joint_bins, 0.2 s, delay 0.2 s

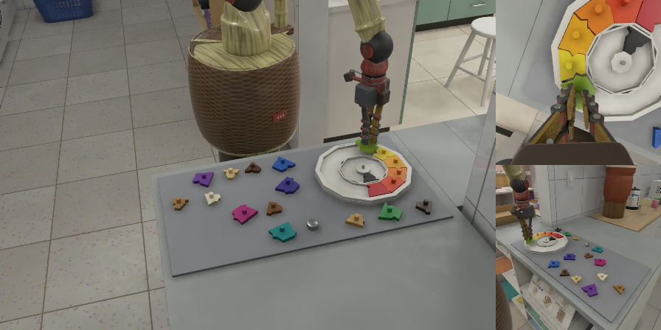R joints -7 18 35 100 0 26 0, 528 63 70, 0 0 -100, 13 -99 0, 10. Torso joints 316. Base. Camera 1355 -892 922, -67 44 -60, 58 81 -6

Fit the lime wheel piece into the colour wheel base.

128 129 129 128 129 126 127 12 128 128 128 128
